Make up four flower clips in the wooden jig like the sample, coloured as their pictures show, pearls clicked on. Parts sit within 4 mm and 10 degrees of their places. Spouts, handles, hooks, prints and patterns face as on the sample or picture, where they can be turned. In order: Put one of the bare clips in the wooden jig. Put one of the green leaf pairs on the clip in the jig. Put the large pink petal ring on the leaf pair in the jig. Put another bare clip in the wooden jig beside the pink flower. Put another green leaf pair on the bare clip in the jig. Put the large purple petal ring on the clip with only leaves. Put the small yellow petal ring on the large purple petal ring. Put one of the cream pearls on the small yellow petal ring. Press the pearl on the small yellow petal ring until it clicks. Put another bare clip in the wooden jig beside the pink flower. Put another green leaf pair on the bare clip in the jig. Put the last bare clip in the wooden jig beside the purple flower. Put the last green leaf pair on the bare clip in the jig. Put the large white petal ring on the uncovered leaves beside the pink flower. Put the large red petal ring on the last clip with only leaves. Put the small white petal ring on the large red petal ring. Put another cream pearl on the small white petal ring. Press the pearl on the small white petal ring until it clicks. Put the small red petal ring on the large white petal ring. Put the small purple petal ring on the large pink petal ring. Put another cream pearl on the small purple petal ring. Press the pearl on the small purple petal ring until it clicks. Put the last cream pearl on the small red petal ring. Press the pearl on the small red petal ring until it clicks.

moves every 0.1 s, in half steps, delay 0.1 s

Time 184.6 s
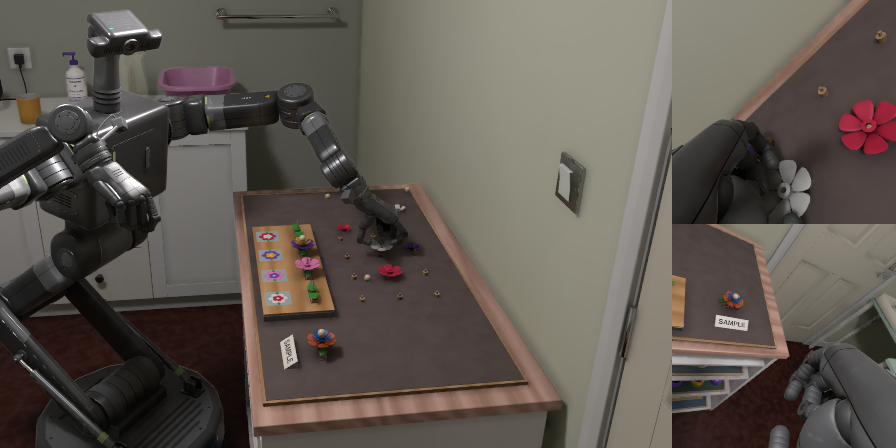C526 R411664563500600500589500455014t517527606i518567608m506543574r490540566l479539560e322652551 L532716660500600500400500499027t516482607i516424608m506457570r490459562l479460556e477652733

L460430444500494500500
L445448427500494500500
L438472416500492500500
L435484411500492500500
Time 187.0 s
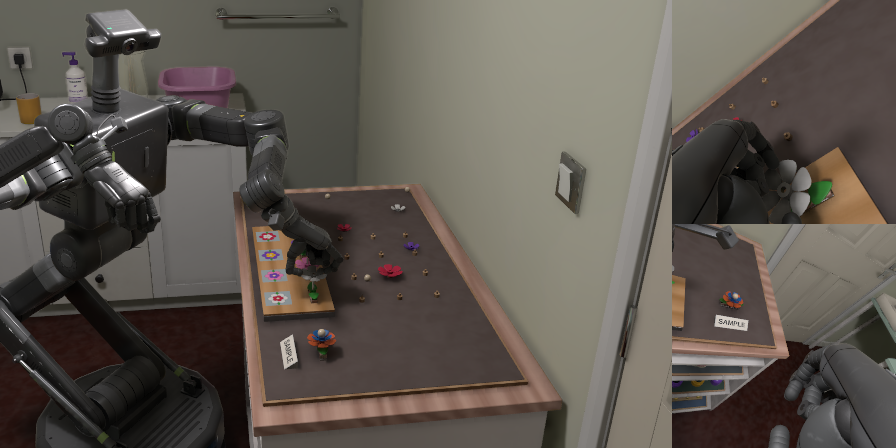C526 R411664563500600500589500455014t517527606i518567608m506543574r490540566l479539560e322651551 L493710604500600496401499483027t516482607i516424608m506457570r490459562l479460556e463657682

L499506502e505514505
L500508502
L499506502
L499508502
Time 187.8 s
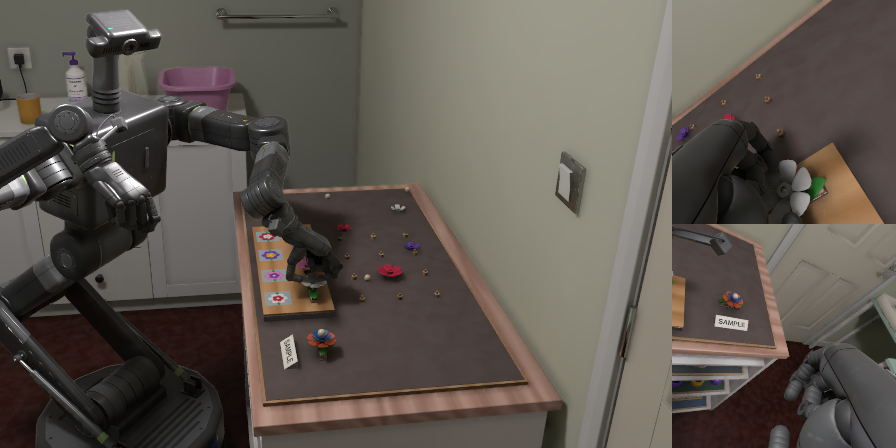C526 R411664563500600500589500455014t517527606i518567608m506543574r490540566l479539560e322651551 L493714604500600494401499484027t516482607i516424608m506457570r490459562l479460556e464660682

L499508502
L499510502
L499508502
L499508502
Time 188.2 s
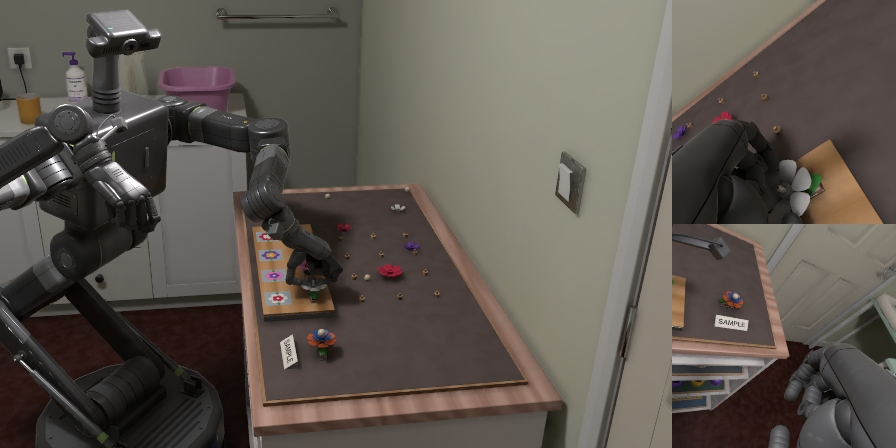C526 R411664563500600500589500455014t517527606i518567608m506543574r490540566l479539560e322651551 L493716604500600495401499484027t516482607i516424608m506457570r490459562l479460556e464661682

hold
hold
hold
hold
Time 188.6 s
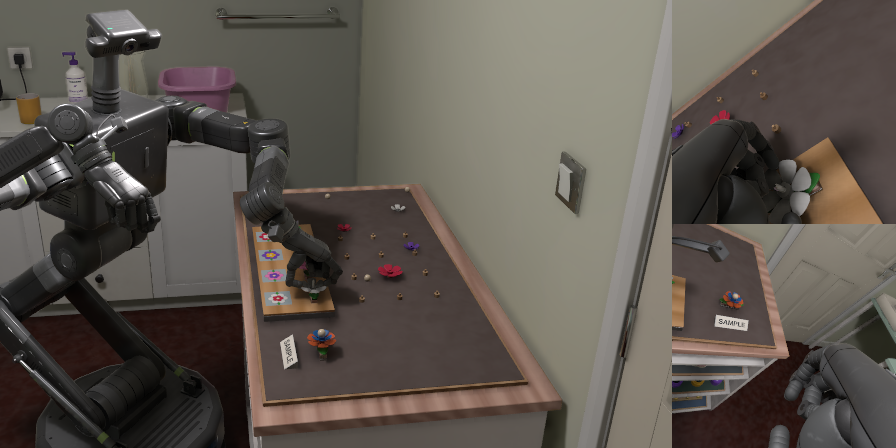C526 R411664563500600500589500455014t517527606i518567608m506543574r490540566l479539560e322651551 L493717604500600494401499484027t516482607i516423607m506457570r490459562l479460556e464662682

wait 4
L501496504
L501494504t499500501i500501501m500500501r500500501l500501501
Lt499503502i499498502m500500503r500500502l500500502
L499494502t499504502i499496502m500500504l500500502
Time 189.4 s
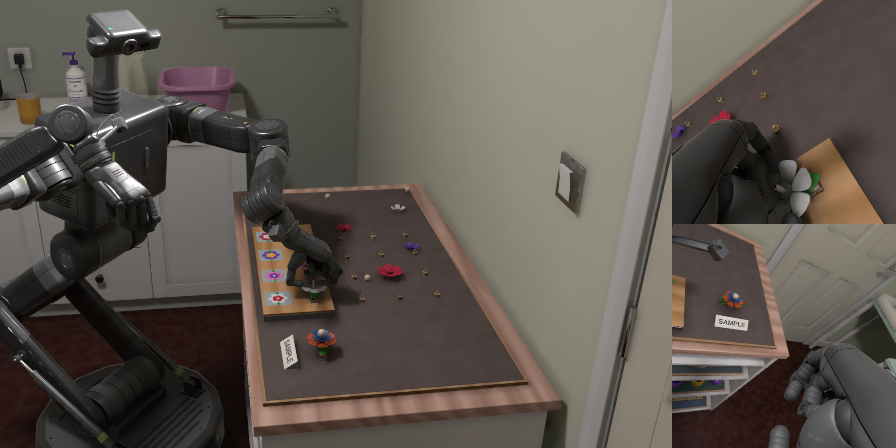C526 R411664563500600500589500455014t517527606i518567608m506543574r490540566l479539560e322651551 L493716604500600494401499484028t516483608i516423609m506457571r490459563l479460557e464661682

Li499496502r500500502l500500502
Lt500502501r500500502
hold
L500490502r500501501l500501501
L501478504
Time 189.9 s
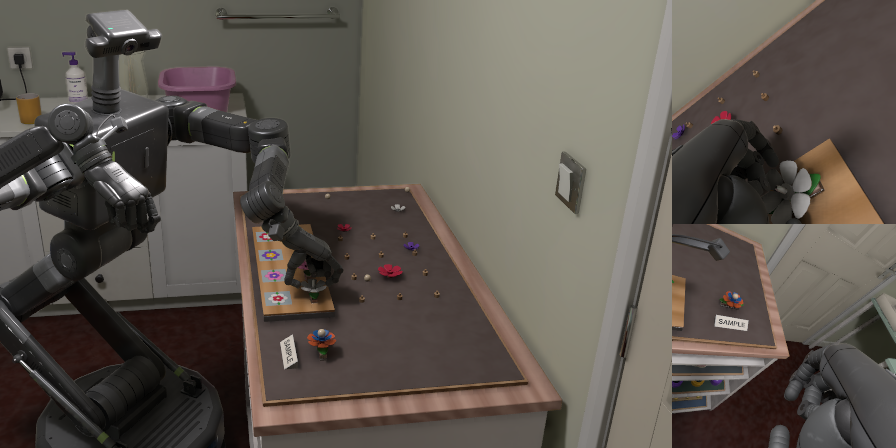C526 R411664563500600500589500455014t517527606i518567608m506543574r490540566l479539560e322651551 L493716604500600494401499484034t516487609i515419611m506457574r490459565l478460559e464661682

L511460512
L524448523
L546444538502500500500
L569456553
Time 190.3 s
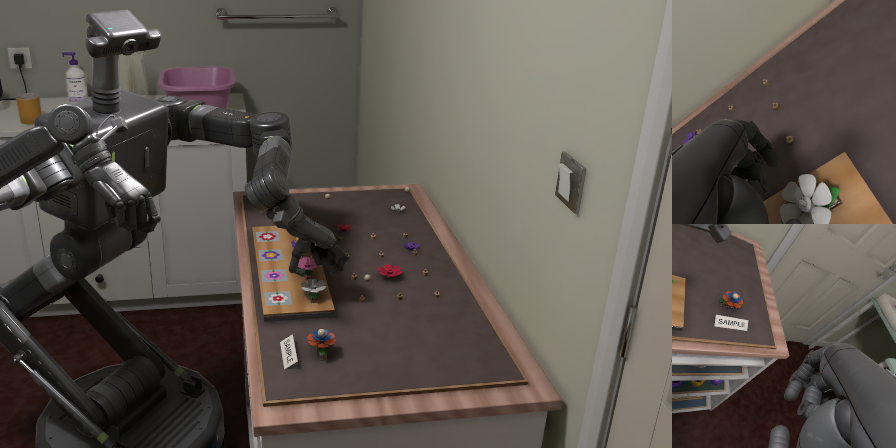C526 R411664563500600501589500455014t517527606i518567608m506543574r490540566l479539560e322651551 L498707608500600495401499484034t516487609i515419611m506457574r490460566l478461560e466656686

L585470564504500499500
L591484568
L591494570504500499500
L593502570
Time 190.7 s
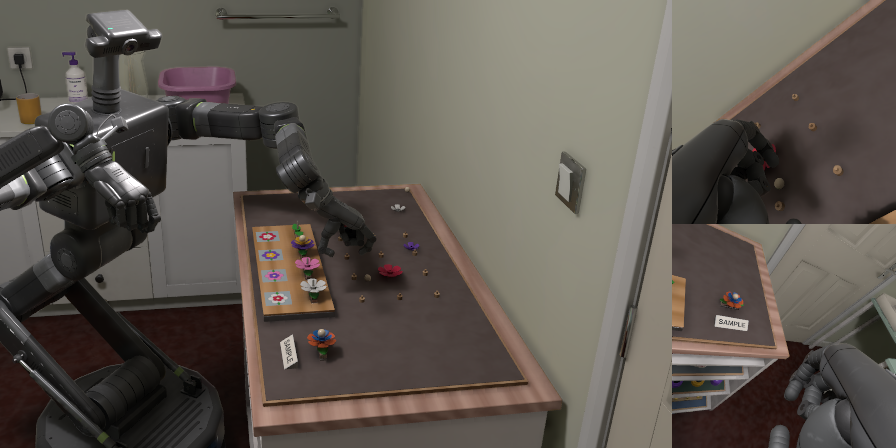C526 R411664563500600500589500455014t517527606i518567608m506543574r490540566l479539560e322651551 L515703620500600497401500484034t516487609i515419611m506457574r490460566l478461560e471654696

L588514567502500500500
L581530563502502500500
L564544552
L544552537502500500500
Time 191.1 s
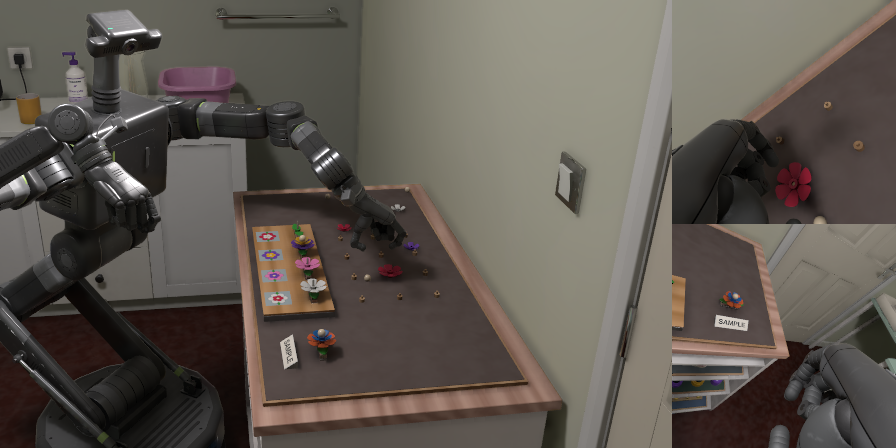C526 R411664563500600500589500455014t517527606i518567608m506543574r490540566l479539560e322652551 L531709633500600499401500485034t516487609i515419611m506457574r490460566l478461560e474657702

L523550519502500500500
L511542510
L503526503
hold
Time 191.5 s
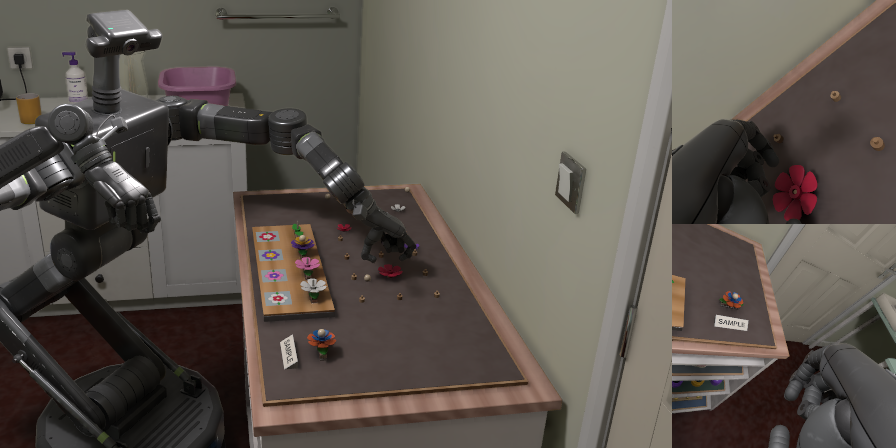C526 R411664563500600501589500455014t517527606i518567608m506543574r490540566l479539560e322652551 L535718635500600500401500485034t516487609i515419611m506457574r490460566l478461560e474662703

L499500502
hold
hold
L503508505
L508518508
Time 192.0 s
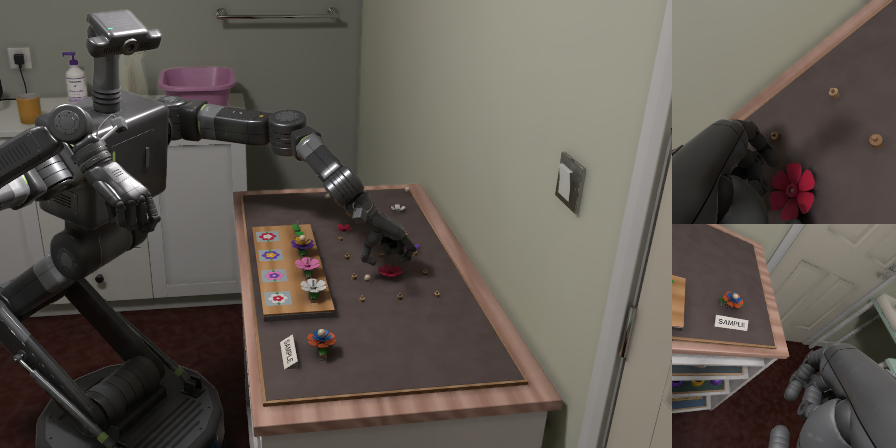C526 R411664563500600500589500455014t517527606i518567608m506543574r490540566l479539560e322652551 L535718635500600500401500485034t516487609i515419611m506457574r490460566l478461560e474662703

L511524510
L508520506
L503514505
L500510502500500500500
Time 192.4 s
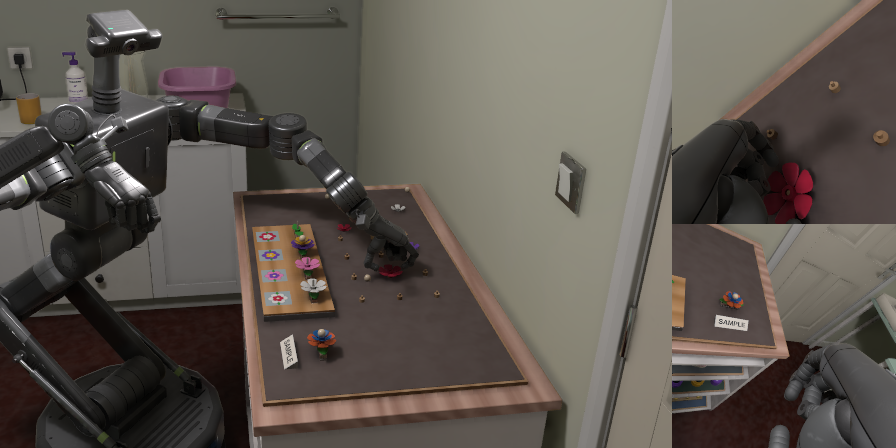C526 R411664563500600500589500455014t517527606i518567608m506543574r490540566l479539560e322652551 L537723636500600500401500485034t516487609i515419611m506457574r490460566l478461560e474665702

hold
hold
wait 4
L497496503
hold
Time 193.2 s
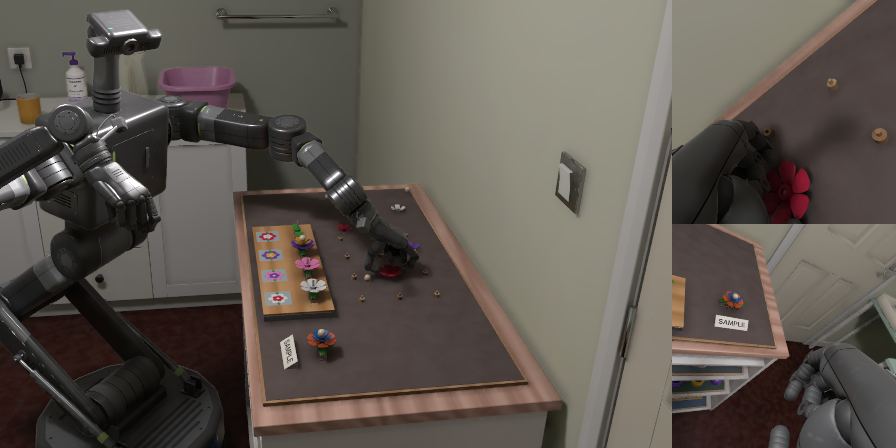C526 R411664563500600500589500455014t517527606i518567608m506543574r490540566l479539560e322652551 L537724636500600500401500485034t516487609i515419611m506457574r490460566l478461560e474665702

hold
hold
L501502504t501495497i501505497
L501504504
L500506502t501495498i501504498
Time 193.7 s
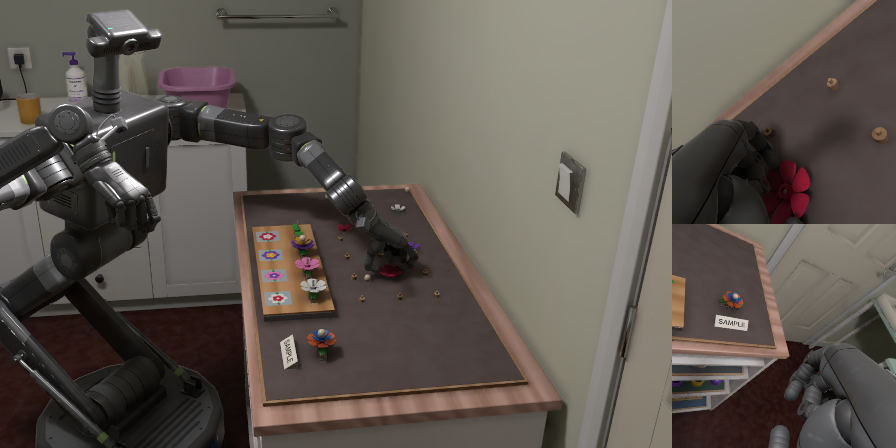C526 R411664563500600500589500455014t517527606i518567608m506543574r490540566l479539560e322652551 L537724636500600500401500485028t516483607i516423608m506457574r490460566l478461560e474665702

Lt500496499i500504499
L499502502t500497499i500503499l501500499
Lm500500498r500499498l501499498
Lm500500497r500500497
L500502502r500500497l500500498
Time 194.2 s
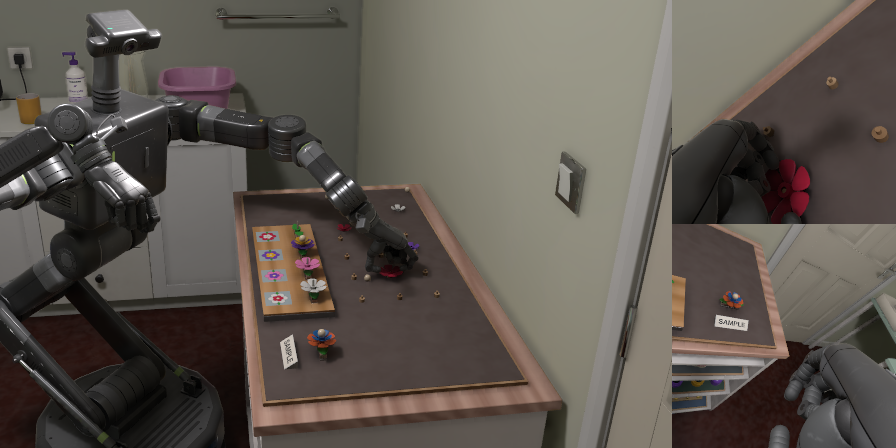C526 R411664563500600500589500455014t517527606i518567608m506543574r490540566l479539560e322651551 L537724636500600500401500485027t516482607i516423608m506457573r490460564l479460558e474666702

hold
Lm500500498r500499499l500500499
L499500502
L497496503
L497490505
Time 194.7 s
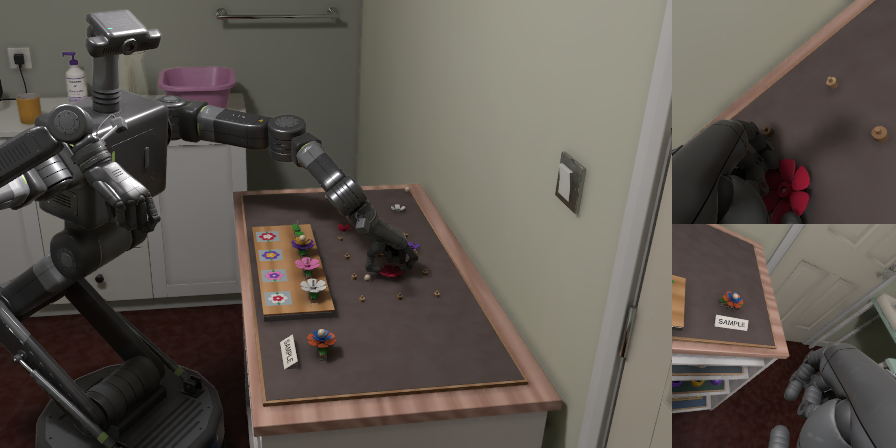C526 R411664563500600500589500455014t517527606i518567608m506543574r490540566l479539560e322651551 L537724636500600500401500485027t516482606i516423608m506457569r490459562l479460556e474666702

L497480505
L499462504
L499444502
L488430511
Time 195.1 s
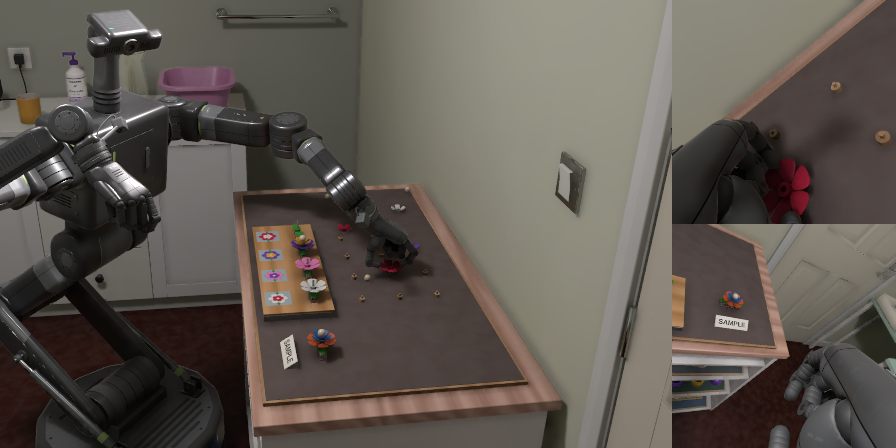C526 R411664563500600500589500455014t517527606i518567608m506543574r490540566l479539560e322652551 L536718636500600500401500485027t516482607i516423608m506457569r490459562l479460556e474662703

L467422526
L445428544
L426446559
L416472568e512486592
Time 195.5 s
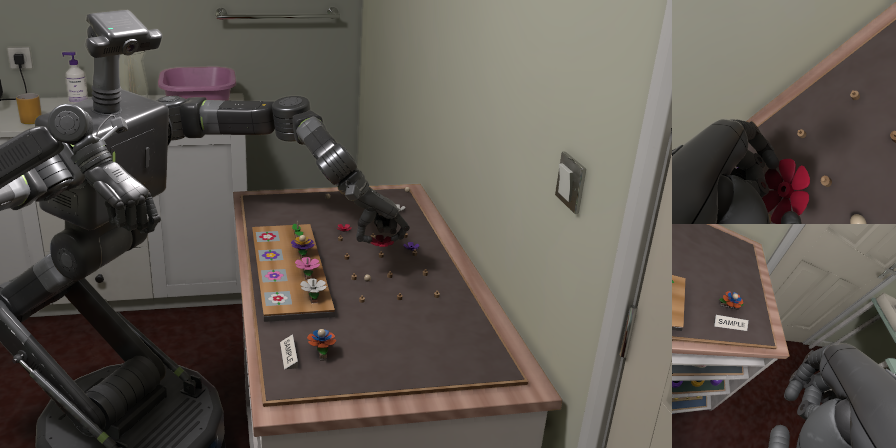C526 R411664563500600501589500455014t517527606i518567608m506543574r490540566l479539560e322652551 L527705643501600500401501485027t516482607i516423608m506457569r490459562l479460556e477654716

L408486572
L406496572
L408498570500502502500
L408500572
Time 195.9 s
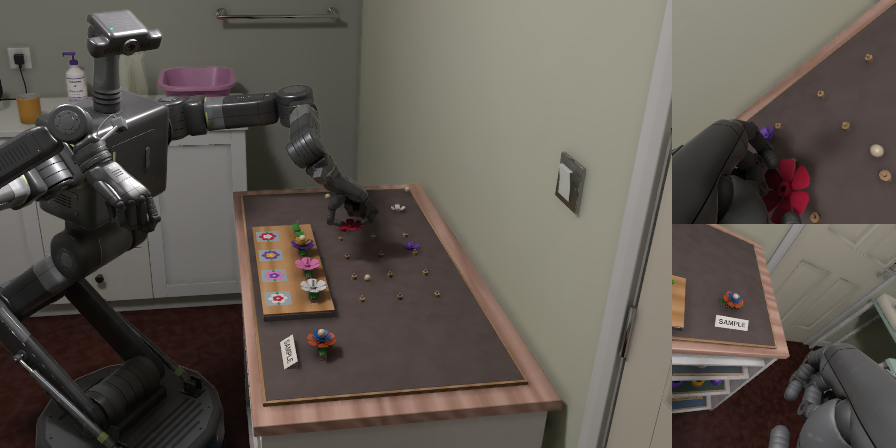C526 R411664563500600501589500455014t517527606i518567608m506543574r490540566l479539560e322652551 L509703657501600500401501485027t516482607i516423608m506457569r490459562l479460556e478653733

L408500572
L410502569
L413506566
L424510560
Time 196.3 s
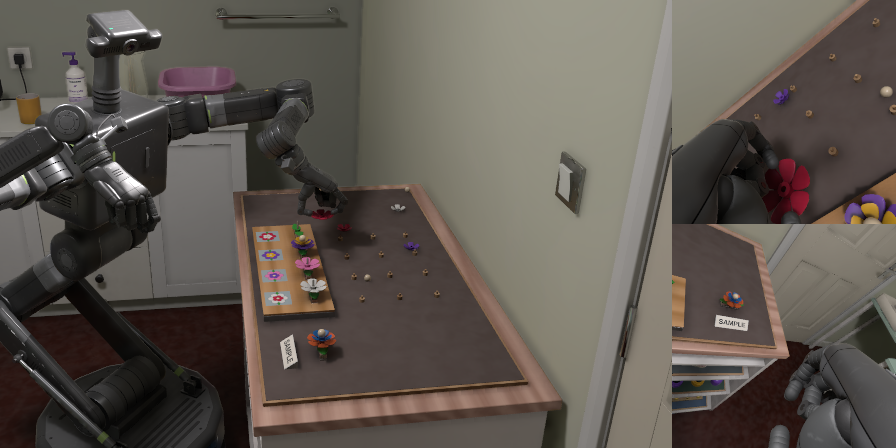C526 R411664563500600501589500455014t517527606i518567608m506543574r490540566l479539560e322652551 L492704670501600500401501486027t516482607i516423608m506457569r490459562l479460556e476653746

L436514551
L451518537
L469522524
L484518512
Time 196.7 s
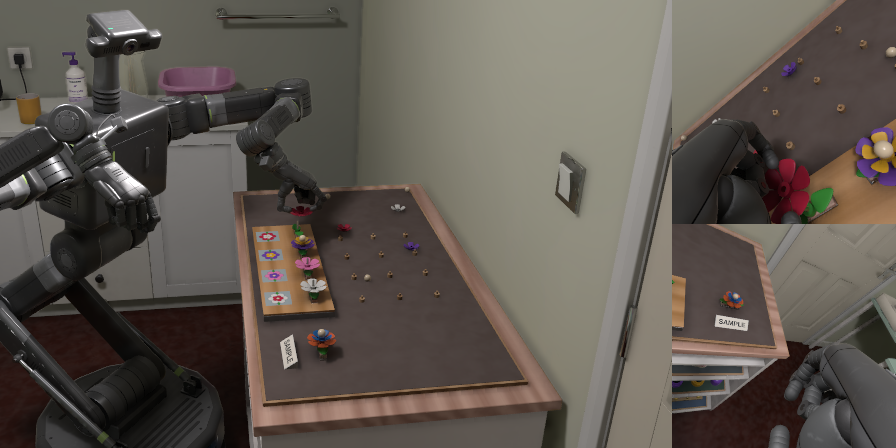C526 R411664563500600500589500455014t517527606i518567608m506543574r490540566l479539560e322652551 L482707678500600500401500486027t516482607i516423608m506457569r490459562l479460556e475655751

hold
L499502502
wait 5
L500500502
hold
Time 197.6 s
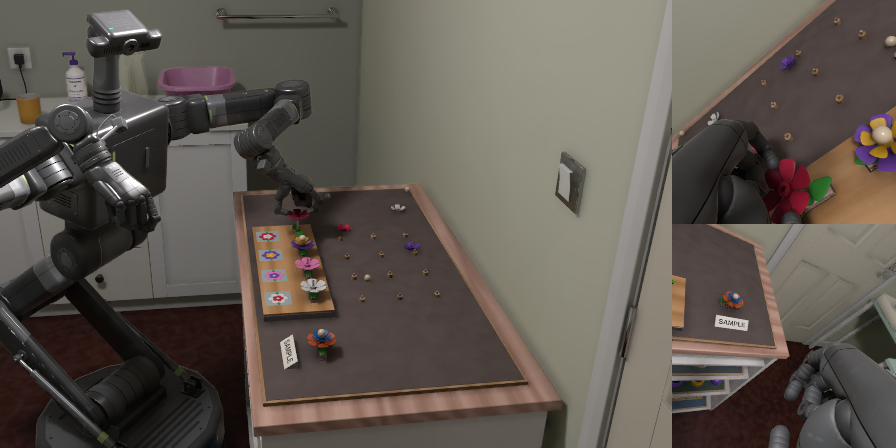C526 R411664563500600500589500455014t517527606i518567608m506543574r490540566l479539560e322652551 L481709678500600500401500486027t516482607i516423608m506457569r490459562l479460556e475656751

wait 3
L499502502
L499504502
L499506502
L498506500
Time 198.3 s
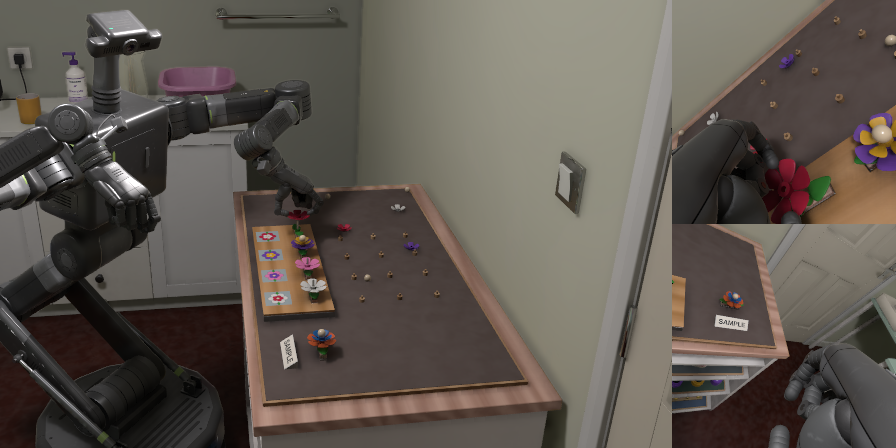C526 R411664563500600500589500455014t517527606i518567608m506543574r490540566l479539560e322652551 L481710678500600500401500486027t516482607i516423608m506457569r490459562l479460556e475656751

L498508500500502500500
L499508502
L499508502
L500508502
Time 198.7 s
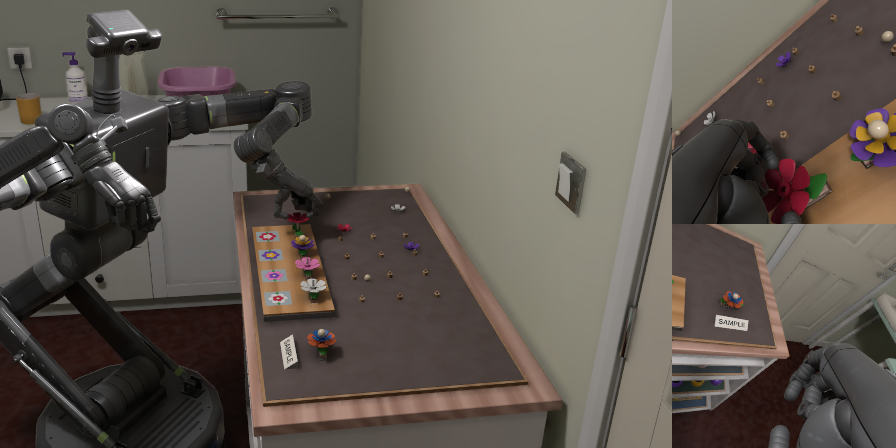C526 R411664563500600500589500455014t517527606i518567608m506543574r490540566l479539560e322652551 L481711678500600500401500487027t516482607i516423608m506457569r490459562l479460556e475657751

L500508502
L500510502
L499510502
L499510502
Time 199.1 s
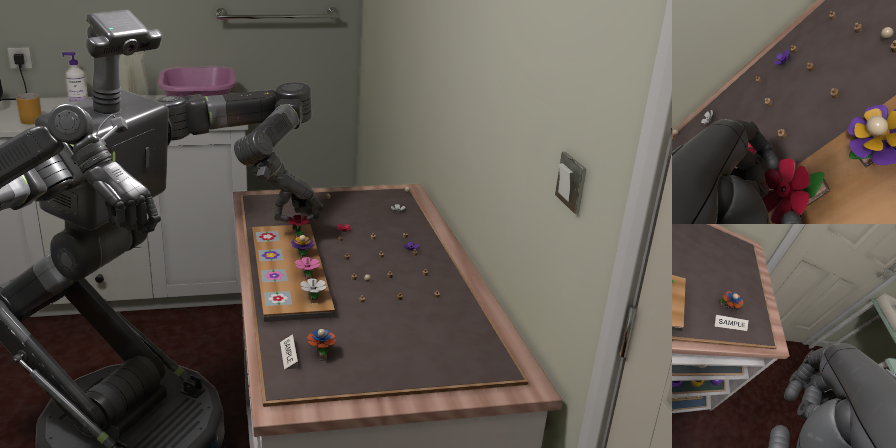C526 R411664563500600500589500455014t517527606i518567608m506543574r490540566l479539560e322652551 L481714678500600500401500486027t516482607i516423608m506457569r490459562l479460556e475658751

L499508502
L499508502
L499510502
L500508502
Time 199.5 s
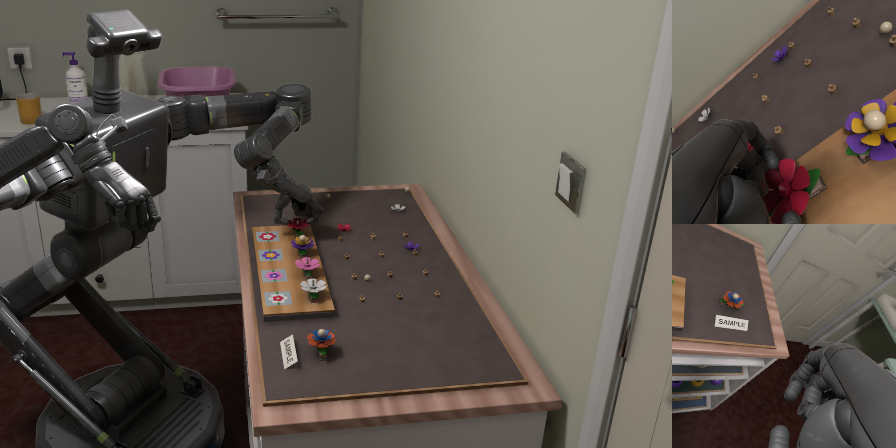C526 R411664563500600500589500455014t517527606i518567608m506543574r490540566l479539560e322652551 L481716678500600500401500486027t516482607i516423608m506457569r490459562l479460556e475659751

hold
hold
hold
L499496502t500499500i501503500
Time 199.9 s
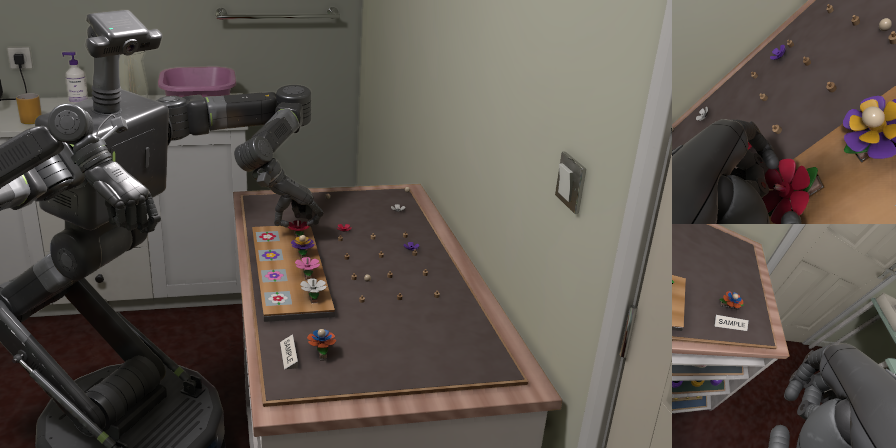C526 R411664563500600500589500455014t517527606i518567608m506543574r490540566l479539560e322652551 L481717678500600500401500487027t516482607i516423608m506457569r490459562l479460556e475660751

L499494502t500501501i500500501m500500502r500500501l500500501
Lt499504502i499498502m500500504r500501503l500500502
Lt499505502i499496502m500500505l500501503
Ll500500502
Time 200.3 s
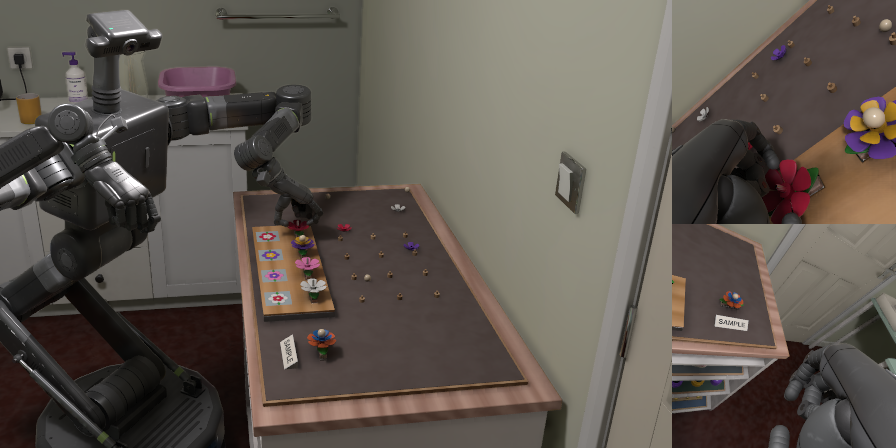C526 R411664563500600500589500455014t517527606i518567608m506543574r490540566l479539560e322652551 L481716678500600500401500486030t516484608i516422609m506457572r490460564l478460558e475659751

Lr500500501
hold
L500490502l501500500
L501478504
L511462510
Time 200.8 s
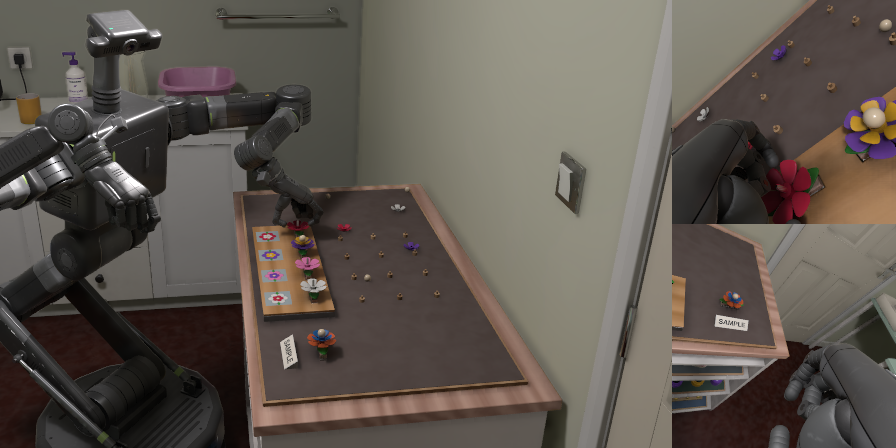C526 R411664563500600500589500455014t517527606i518567608m506543574r490540566l479539560e322652551 L481715678500600500401500486034t515487609i515420610m506457575r490460565l479461559e475659752

L524448521500504500500
L544446537500508500500
L567454554500512500500
L583472568500514500500
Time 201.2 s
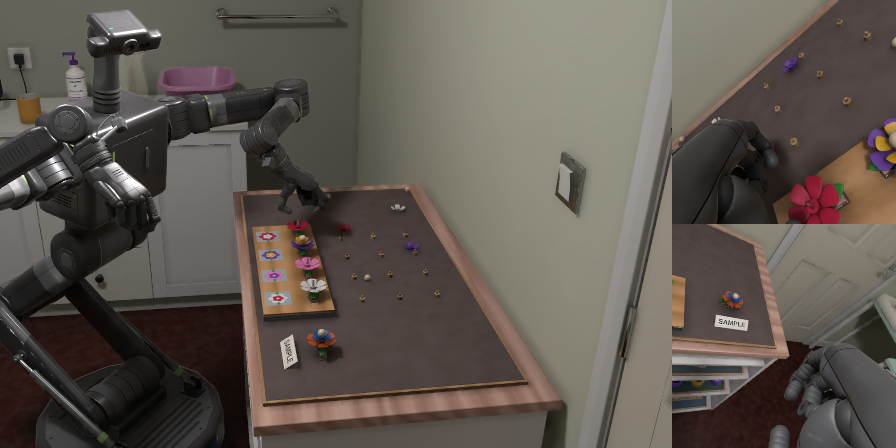C526 R411664563500600501589500455014t517527606i518567608m506543574r490540566l479539560e322652551 L487706683500600500401500490034t515487609i515420610m506457575r490460566l479461559e471655762

L590484573498514500500e455502585
L590494575498514500500
L590496573500514498500
L590500573500514498500
